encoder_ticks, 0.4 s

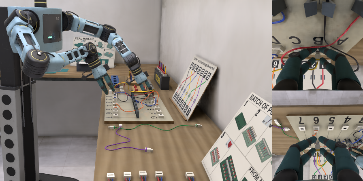R joints 46 40 -69 122 33 -82 -34, 452 -74 135, 46 15 -87, -30 95 0, 3, tips 19 -10 131, 19 10 131, -19 13 132, -19 -13 132. L joints 73 41 -103 86 45 -56 -6, 593 243 56, 48 15 -86, -31 95 -1, 3, tips 19 10 131, 19 -10 131, -19 -13 132, -19 13 132. Torso joints 760. Base. Camera 917 -1540 509, -21 95 -24, 97 23 3
2568,2502,1261,3440,2422,1118,1660,3,19,-10,131,19,10,131,-19,13,132,-19,-13,132,2883,2517,873,3022,2556,1406,1976,3,19,10,131,19,-10,131,-19,-13,132,-19,13,132,760,0,0,2048

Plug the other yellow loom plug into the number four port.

2569,2501,1262,3438,2423,1118,1659,3,19,-10,131,19,10,131,-19,-24,107,-19,24,107,2872,2507,866,3003,2549,1421,1982,4,19,10,131,19,-10,131,-19,24,107,-19,-24,107,760,0,0,2048
